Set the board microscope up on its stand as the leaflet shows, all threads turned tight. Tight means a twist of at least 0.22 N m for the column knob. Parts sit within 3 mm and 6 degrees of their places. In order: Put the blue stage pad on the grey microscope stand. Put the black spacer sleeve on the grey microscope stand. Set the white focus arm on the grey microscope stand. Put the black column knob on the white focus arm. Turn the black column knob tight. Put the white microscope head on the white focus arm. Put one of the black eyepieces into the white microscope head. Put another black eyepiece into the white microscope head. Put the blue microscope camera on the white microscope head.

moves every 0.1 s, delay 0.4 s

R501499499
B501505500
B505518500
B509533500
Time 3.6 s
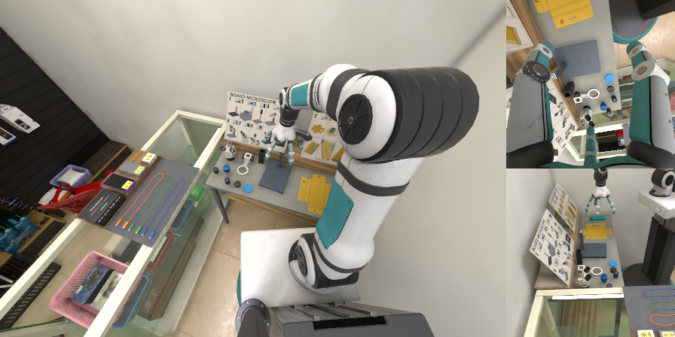C555 R534645382500600500400500495158t500410647i585472647m553573647r447573647l415472647e543533294

B511542500
B510540500
B508529500
B503513500
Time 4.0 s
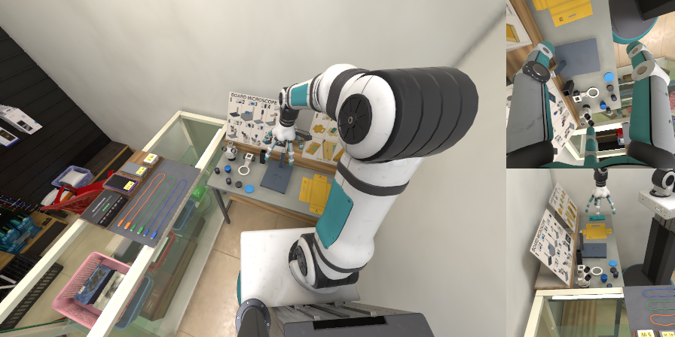C555 R533645382500600500400500495158t500410647i585472647m553573647r447573647l415472647e542533294

hold
hold
hold
hold
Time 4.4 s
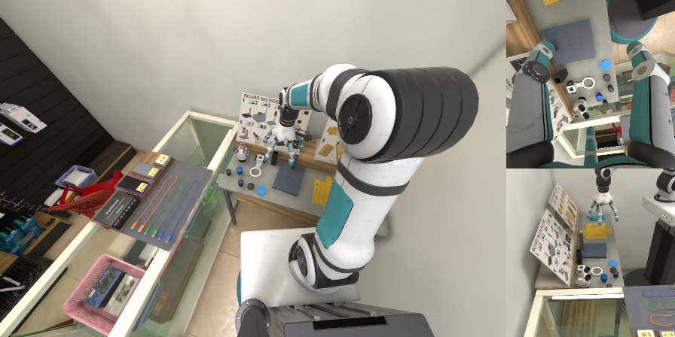C555 R535645382501600500400501495158t500410647i585472647m553573647r447573647l415472647e546532293

hold
hold
R502499498
hold
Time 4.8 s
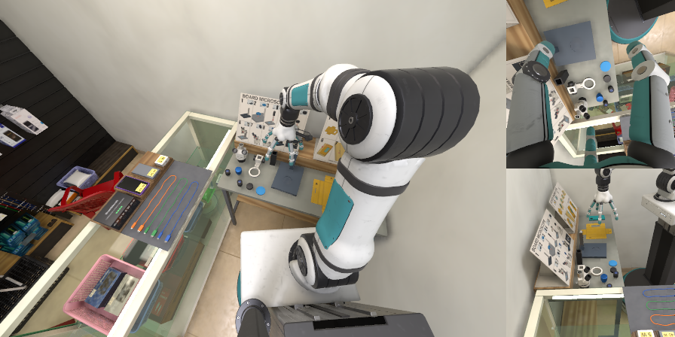C555 R533645382500600500400500495158t500410647i585472647m553573647r447573647l415472647e542533294

hold
R499505498500501500500t500502500i498501500m499499500r501499500l502501500
R496513496500503500500t500505500i495502500m497496500r503496500l505502500
R492524494500505500500t500508500i492503500m495493500r505493500l508503500
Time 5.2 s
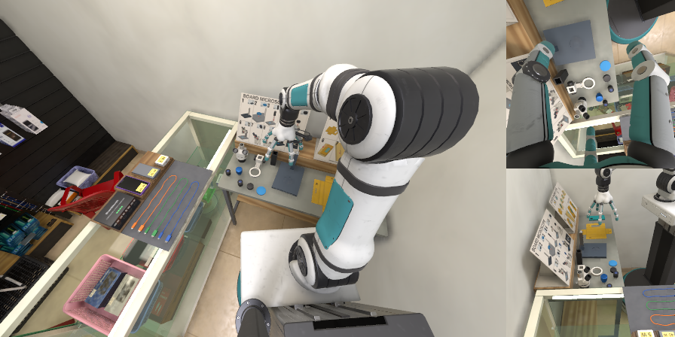C555 R534645382500600500400500495158t500410647i585472647m553573647r447573647l415472647e543533294

R489534493500507500500t500510500i491503500m494492500r506492500l509503500
R487541492501508500500t500510500i490503500m494491500r506491500l510503500
R486545491501509500500t500508500i490503500m494491500r506491500l510503500
R485546490500510501500t500506500i490503500m494491500r506491500l510503500
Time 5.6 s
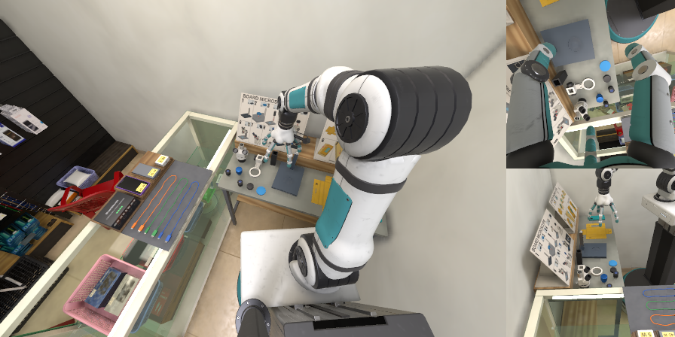C555 R532650381500600500400500498157t500414647i582474647m551570647r449570647l418474647e543533295

R485546490500510501500t500505500i490503500m494491500r506491500l510503500
R485546490501509500500t500506500i490503500m493491500r507491500l510503500
R486546491501509500500t500507500i490503500m493491500r507491500l510503500
R486546491501509501500t500508500i489503500m493491500r507491500l511503500
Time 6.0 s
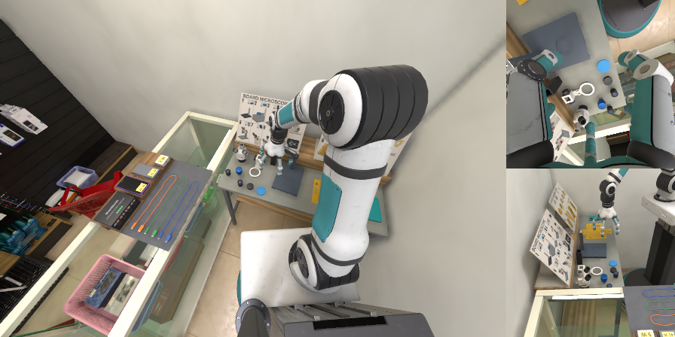C555 R526668378501600500401501510131t500426647i570477647m543559647r457559647l430477647e540536303

R486546491501509501500t500508500i489504500m493491500r507491500l511504500
R489545492500507500500t500508500i489504500m493491500r507491500l511504500
R492544494500505500500t500509500i489504500m493491500r507491500l511504500
R495542496501504501500t500508500i495502500m497496500r503496500l505502500
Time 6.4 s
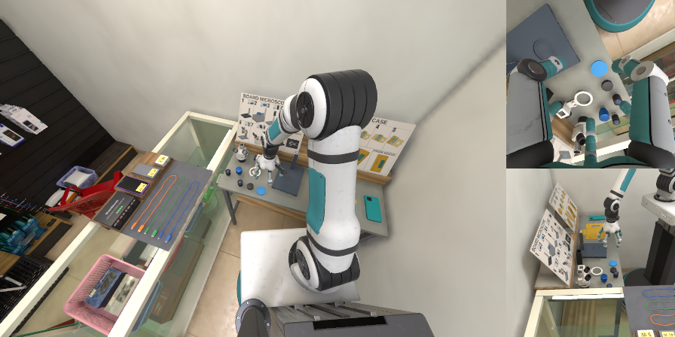C555 R519689374501600500403501525109t500433647i558481647m535549647r465549647l442481647e535543314

R497538497t500509500i495502500m497496500r503496500l505502500
R499528498500501500500t500510500
R500518499t500504499i494502498m496494498r504494498l506502498
R501508499t500514496i479507493m487482493r513482493l521506493
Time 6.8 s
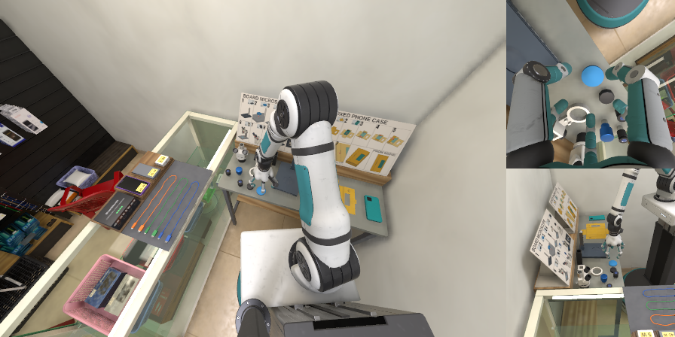C555 R514709372501600500406501534085t500443647i546485647m528538647r472538647l454485647e528554326

Rt500502500i500499500m501500500r499500500l500499500
Rt500505500i496501500m498498500r502498500l504501500
Rt500497502i510496503m507509503r493509503l490497503
R501499499
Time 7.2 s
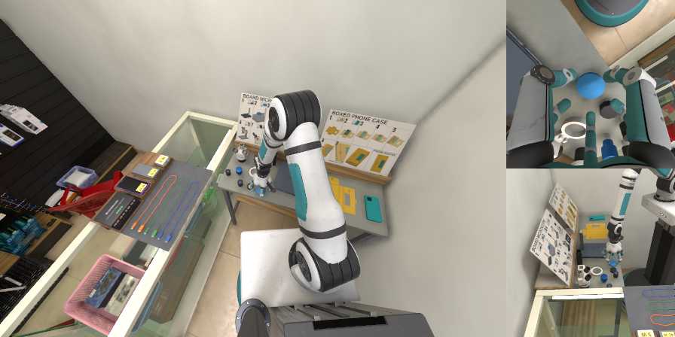C555 R514721371501600499407501536071t500453647i541487646m525534646r475534646l459487646e525563334

Ri506498501
hold
R501498498
Rl499500500
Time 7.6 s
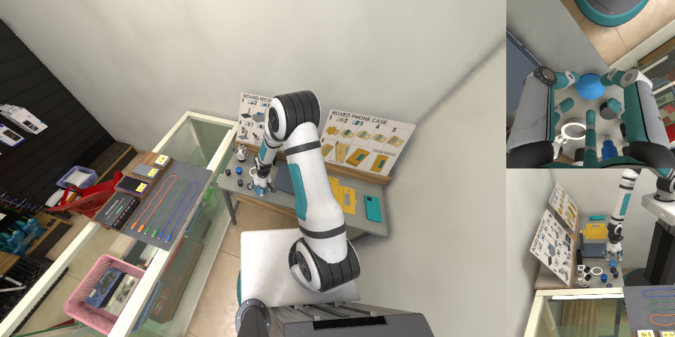C555 R514721371500600500407501536068t500457647i539487646m524533646r476533646l461487646e525564334

hold
hold
R501507500500500501500
R501515500
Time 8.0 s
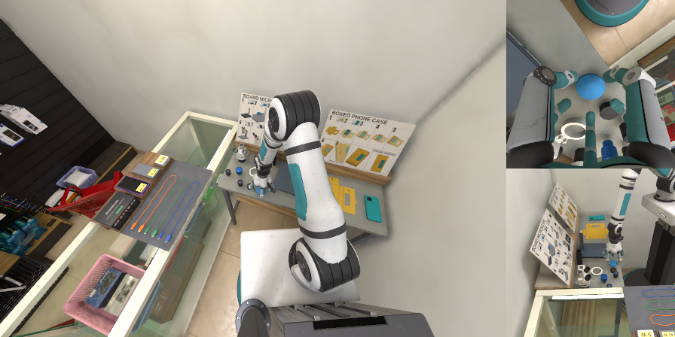C555 R514720371500600500407500536071t500456647i541486646m526535646r474535646l459487646e525563334

R501518500
R501516499
R501509499
hold
hold
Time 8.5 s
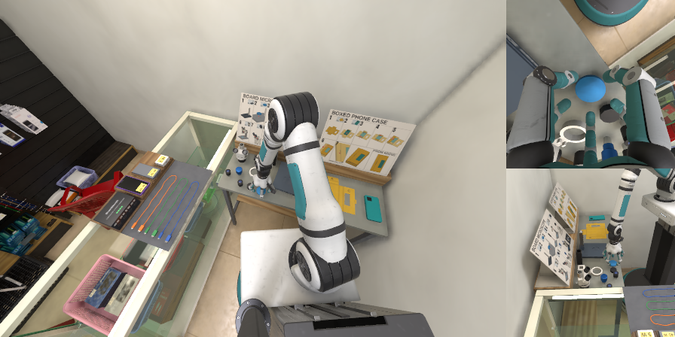C555 R514724371500600500407500536071t500456647i542486646m526535646r474535646l458487646e525566336

Rt500502500i499501500m499499500r501499500l501500500
Rt500505500i496502500m497496500r503496500l504501500
R501500499501501500500
Rt500505500i495501500m497496500l504501500
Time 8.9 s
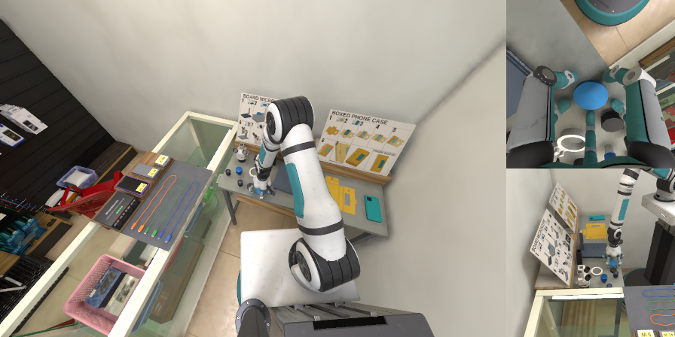C555 R514728371500600500407500536071t500456647i542486646m526535646r474535646l459487646e524569338

Rt500505500i496501500m497496500r503496500l504501500
Rt500505500i496501500l504501500
Rt500505500i496501500m497496500r503496500l504501500
Rt500505500i496501500m497496500r503496500l504502500
Rt500503500i496501500l504502500
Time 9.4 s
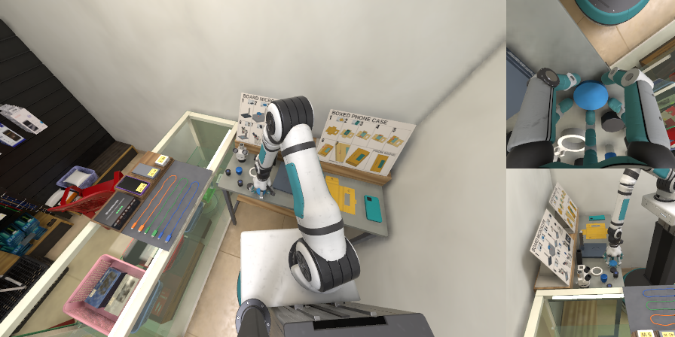C555 R514728371500600500407500536061t500462647i538488646m523531646r477531646l462488646e524569338

Rt500500499i496502500m500501500r500501500l504502500
Rt500503499i498501500m498498499r502498499l502501500
R501499499t500507498i494502498m495493497r505493497l506502498
R501493499t500511496i489504495m491488495r509488495l512504495
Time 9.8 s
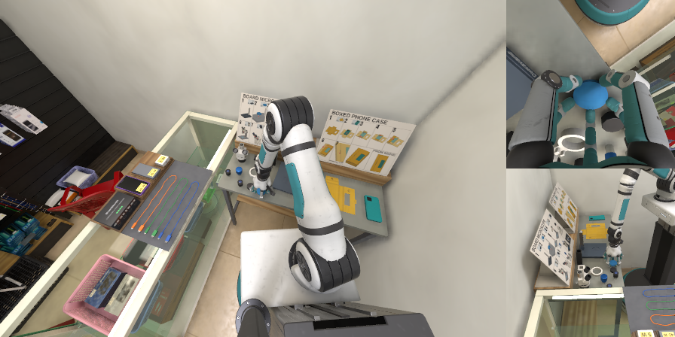C555 R514728371500600500407500536053t500465647i533489647m521528647r479528647l467489647e524569338

R501485499t500511496i487504494m490487494r509487494l514504494
R502475500t500511496
R505470500
R514475504500503500500
R524486508499506500500
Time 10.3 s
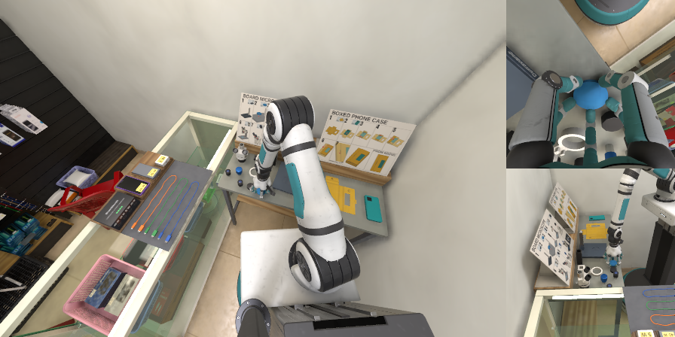C555 R514727371500600500407500536052t500467647i532489646m520527647r480528647l468490646e524568337

R535494513499508500500
R543497516500509500500
R547498517500510500500
R547499517500511500500
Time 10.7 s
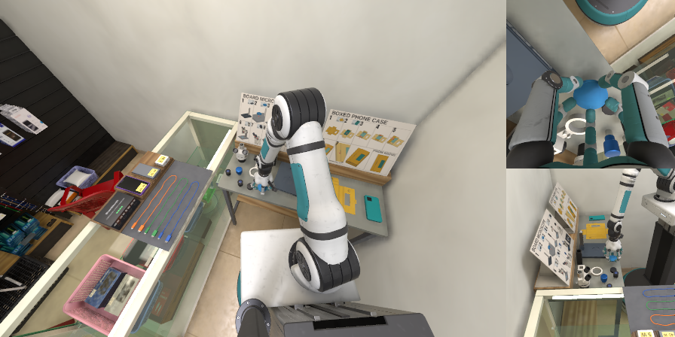C555 R516716372500600501407500538051t500467647i532490646m520527646r480527646l468490646e528560332

R546499516501511500500
R544499516501510500500
R537502513500508499500
R528506510500506499500
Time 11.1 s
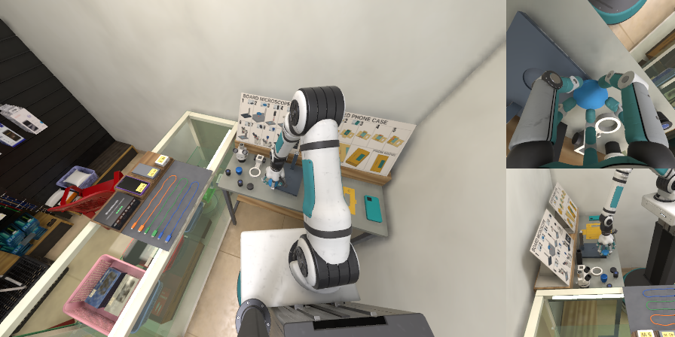C555 R533715379499600500413500550051t500467647i532490646m520527646r480527646l468490646e539560334

R516510505500504500500
R507511501
R502507500
R501502499501500499500
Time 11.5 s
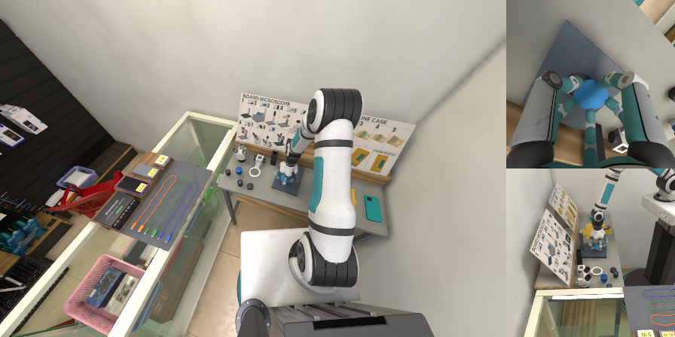C555 R551715386499600500422499562051t500467647i532490646m520527646r480527646l468490646e549563337

hold
R500499499
hold
hold
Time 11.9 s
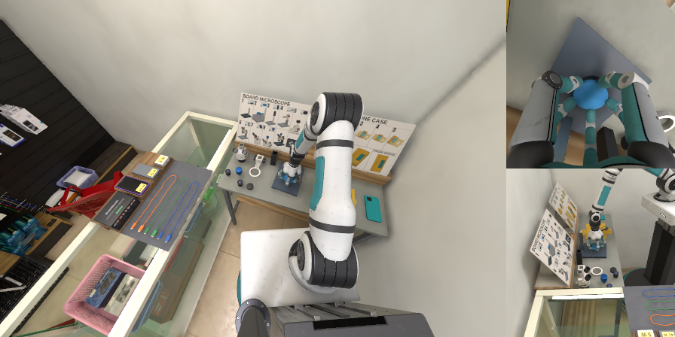C555 R555720387499600500424499565051t500467647i532490646m520527646r480527646l468490646e552567339

R500504499501500500500
R499508498502500500500
R499508498
R500506499
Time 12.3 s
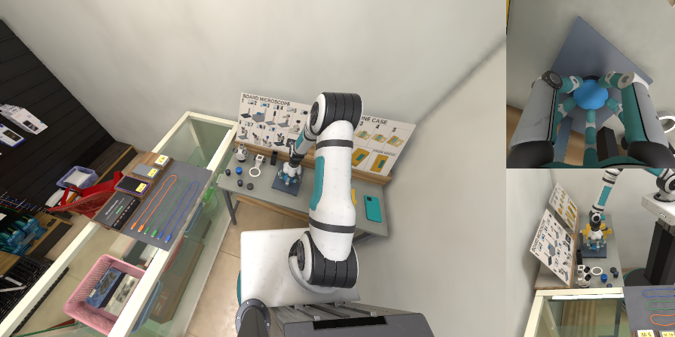C555 R556720387500600501424500565051t500467647i532490646m520527646r480527646l468490646e552567339

hold
hold
Rt500508497i491503497m493491496r507491496l510503496
Rt500503499i497501499m498497499r502497499l503501499
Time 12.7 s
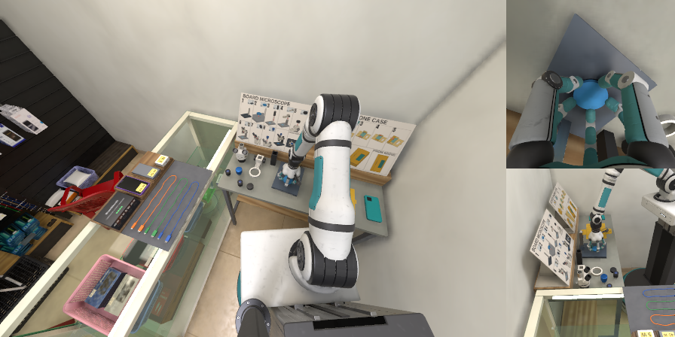C555 R555723387500600502424499565051t500467647i532490646m520527646r480527646l468490646e552569340

Rt500499500i501500500m500501500r499500500l499500500
hold
Rt500499500i501500500m500501500r500501500
R501500499t500499500m501501500r500501500l499500500
R501492499t500496500i503499500m502502500r499502500l497499500
R500482499t500491500i508497500m505506500r496505499l493497500
R500466499r496505500
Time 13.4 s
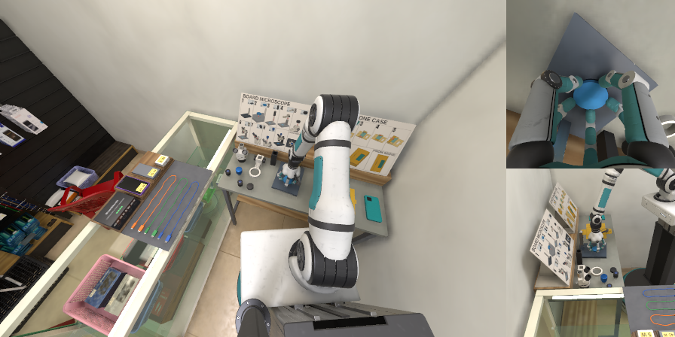C555 R555723388500600502424499565054t500466646i533490646m521529647r479529647l466489646e552569341

R500454499m503504500r497504500
R501447498i502499501
R500446499
R498447504
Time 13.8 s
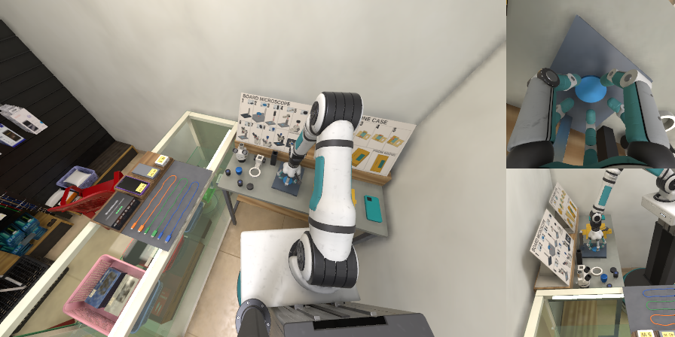C555 R555718387500600502424499565063t500460646i537488646m523532647r477532646l462488646e552566339

R494450511500499499500
R487461524501498499500
R480474535501498500500
R476487542501498500500
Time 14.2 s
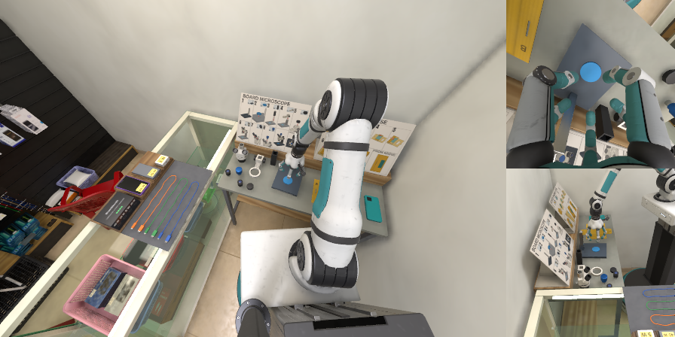C555 R555695388500600503424498565070t500457646i541487647m525535647r475534647l459487646e551552327

R474496545501497499500
R474503545502497499500
R476510541502498499500
R482521530502498500500
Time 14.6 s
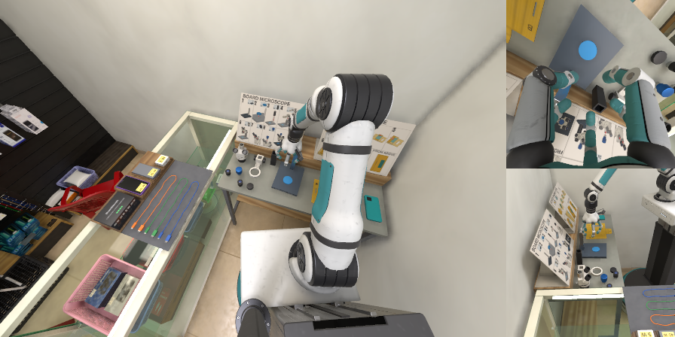C555 R548681400501600504422498563070t500457646i541487647m525535647r475534647l459487646e547548322

R489531519
R496529509
R499520502501500500500
R501509499
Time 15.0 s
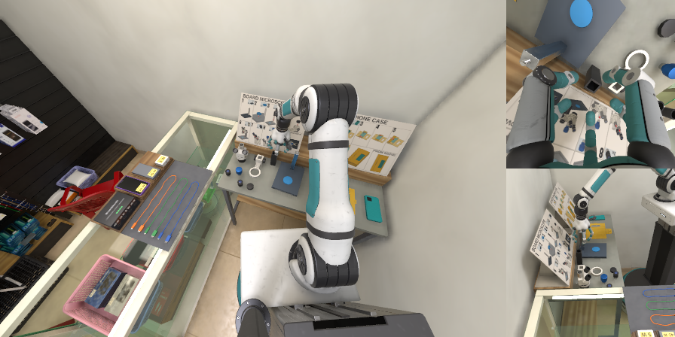C555 R537684418503600506420499560070t500457646i541487647m525535647r475535647l459487646e542558332

hold
hold
hold
R501505499
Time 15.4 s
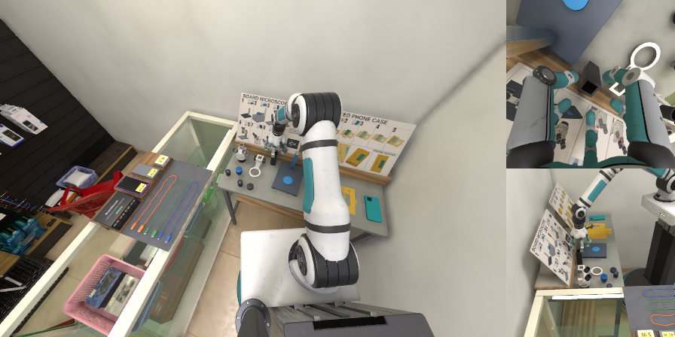C555 R535695422503600506419498559070t500457646i541487647m525535647r475535647l459487646e540567339

R501512499500499500500
R501519499
R501521499501499501500
R501519499
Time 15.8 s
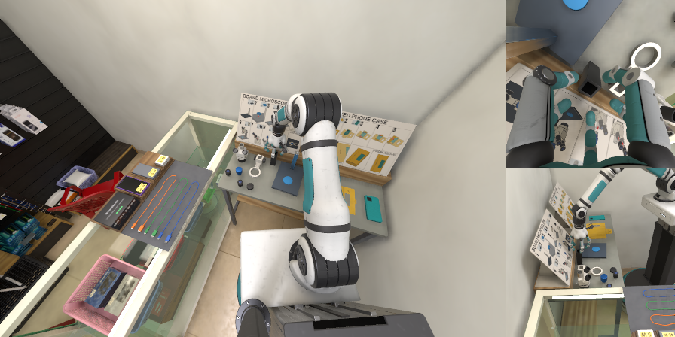C555 R535695422502600507419498559070t500457646i541487647m525535647r475535647l459487646e540567339

R502512499
R501506499
hold
hold
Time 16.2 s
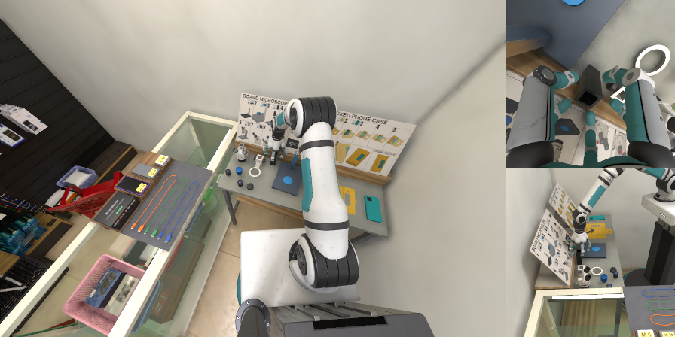C555 R535704422502600507419497558070t500457646i541487647m525535647r475535647l459487646e540571342

hold
Rt500503500i496501500m498497500r502497500l503501500
Rt500506500i495502500m497496500r503496500l504502500
Rt500506500i495502500m497496500r503496500l504502500
Ri495502500m497496500r503496500l504501500
Rt500504500i495502500m497496500r503496500l504501500
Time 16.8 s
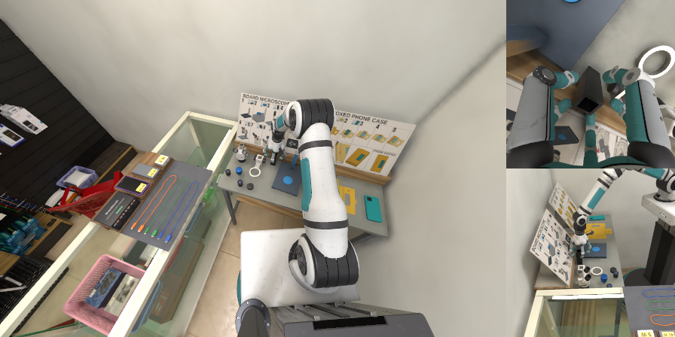C555 R535706422502600507419497558070t500457646i541487647m525535647r475535647l459487646e540574343

Rt500504500l504501500
Rt500502500i496501499m498497499r502497499l503501499
Rt500508497i487504495m492490495r508489495l512504496
Rt500514495i479507491m487483491r513482491l520507492
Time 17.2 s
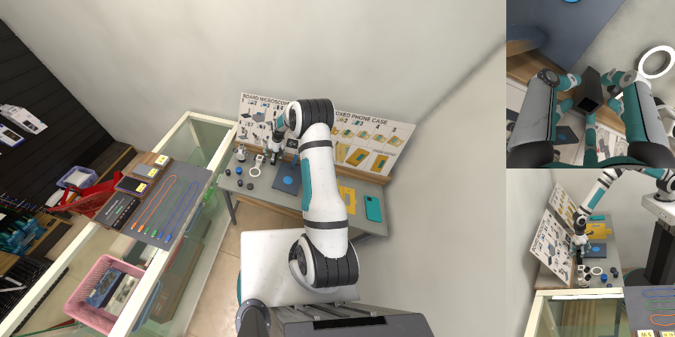C555 R535706422502600507419497558059t500463646i536489647m522531647r478531647l463488646e540574343

Rt500513495m488484492
Rt500495502i508497503m505507504r496506503l493498503
Rt500493503i510496504m509511506r495507504l491496505
Rt500493503i511496503m510513505r494508503l490496504
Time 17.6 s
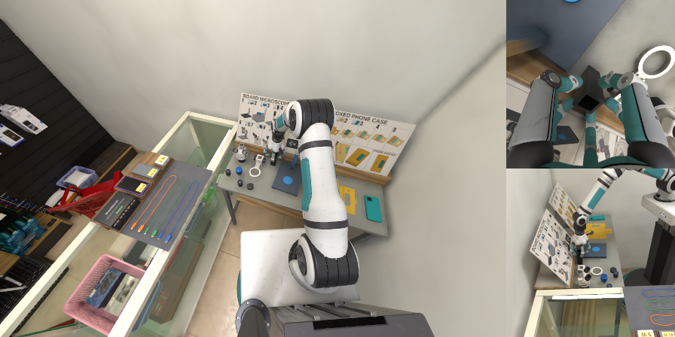C555 R535706422502600507419497558049t500467646i529491646m519526645r481526646l468490645e540574343

Rt500497501i505498501m504506502r497504501l495498502
Rt500501500i500500499m500501500r500500499l500500499
Rt500502499l503501499
Rt500506500i495502500m497496500r503495500l506502500
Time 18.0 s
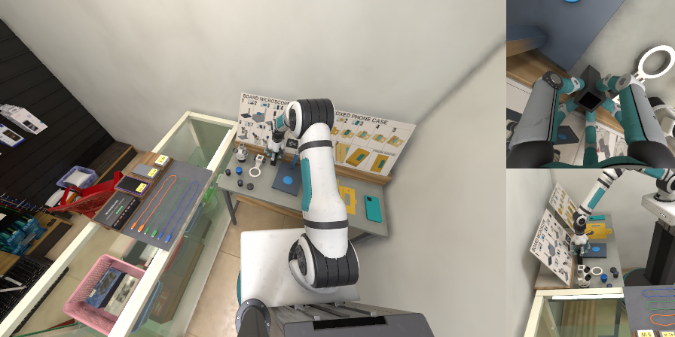C555 R535706422502600507419497558045t500468646i529491646m516523645r482525646l471491646e540574343

Rt500506500m497495500r503496500l505502500
Rt500505500i496501500m497495500l505502500
Rt500506500i495501500m497495500r503496500l506502500
Rt500501500i495501500m497495500r500499500l506502500
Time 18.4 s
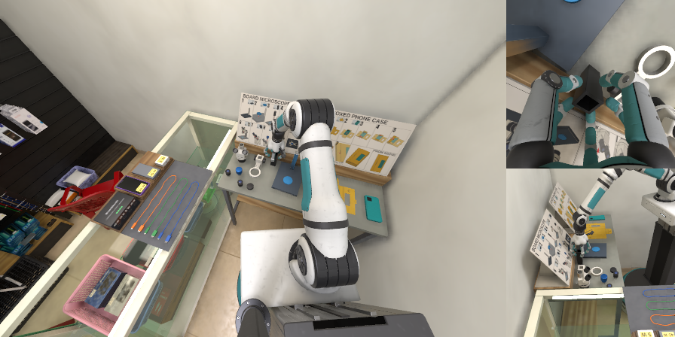C555 R535706422502600507419497558053t500466647i533489646m520529647r480528646l467490647e540574343

Ri495502500m496495500l506502500
R501494499i495502500m496495499l502500499
R501486499t500503499i497501499m498497498r502497499l504501498
R501473499t500512495i486505493m492488493r509488494l516505492
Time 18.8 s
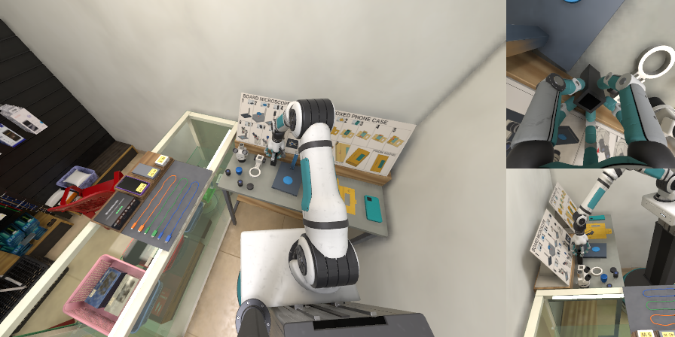C555 R535706422502600507419497558042t500472647i529491647m517523647r482525647l473492647e540574343

R501461498t500517492i479507488m487482488r514481489l524508487
R503453498t500519490i476508485m485479485r516479486l526508484
R505450497499501500500t500520489i473508483m484477483r516477485l528508483
R512451495t500521489i472509482m483476482r517476484l529508482
